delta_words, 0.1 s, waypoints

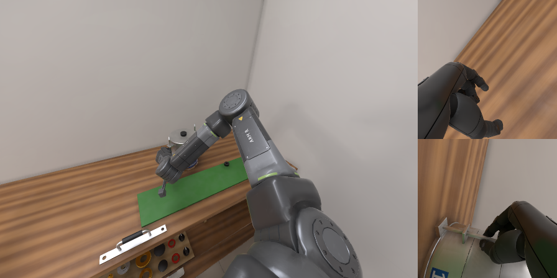R -157 466 530, 31 52 80, -92 -5 39, 0, tips 16 45 122, 16 56 125, 6 45 63, -10 43 56, -22 41 51. L -637 455 157, 0 100 0, 15 0 -99, 35, tips 15 -12 124, 15 -81 125, 6 -43 74, -10 -40 66, -21 -39 60. Base. Head -49 31. Camera 553, 3 54 84, 100 -5 0

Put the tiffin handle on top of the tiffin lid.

R left 12 near 5 ccw 1 tipright 2 open 1t503523488i505475488m500500500r500500500l500500500 L right 0 tipaway 0 open 1t500500500i500500500m500500499r500500500l499500499 B500500500 E501500
